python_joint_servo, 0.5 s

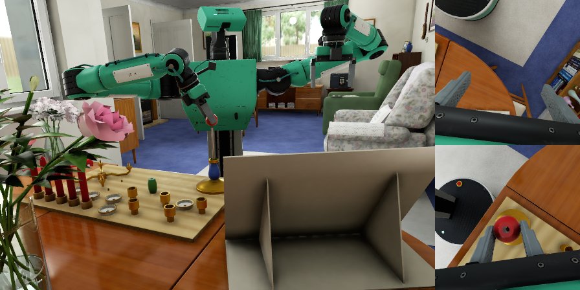R joints 96 32 -82 113 115 -75 145, 449 2 253, -20 42 -88, 90 44 1, 38. L joints 11 109 17 126 122 -101 40, 352 406 344, 0 0 -100, 0 100 0, 110. Torso joints 474. Base. Camera 1427 134 427, -96 -11 -26, -10 99 -5
right.servo_j([1.682, 0.563, -1.428, 1.974, 2.004, -1.308, 2.526])
right.gripper.move(0.038)
left.servo_j([0.195, 1.896, 0.302, 2.204, 2.135, -1.758, 0.706])
left.gripper.move(0.110)
torso.move(0.474)
base.move(0.000, 0.000, 0.000)

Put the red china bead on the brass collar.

right.servo_j([1.646, 0.569, -1.446, 1.983, 1.974, -1.286, 2.517])
right.gripper.move(0.027)
left.servo_j([0.194, 1.896, 0.302, 2.204, 2.136, -1.757, 0.706])
